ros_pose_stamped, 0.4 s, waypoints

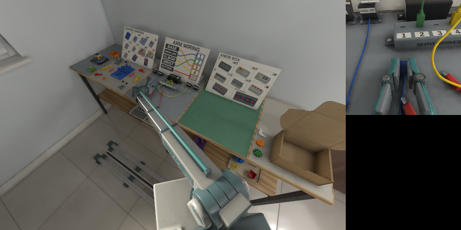R 913 132 818, 63 -65 -42, -72 -70 0, 12. Base. Camera 28 156 1561, 60 -11 -79, -19 -98 0
pose: {position: {x: 0.9134, y: 0.1324, z: 0.8181}, orientation: {x: 0.777, y: -0.327, z: 0.495, w: 0.212}}
gripper: {position: 0.0118}
base: {forward: 0.0000, left: 0.0000, turn_left: 0.000}

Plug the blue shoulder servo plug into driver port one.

pose: {position: {x: 0.9139, y: 0.1319, z: 0.8640}, orientation: {x: 0.863, y: -0.354, z: 0.331, w: 0.143}}
gripper: {position: 0.0000}
base: {forward: 0.0001, left: 0.0001, turn_left: 0.000}
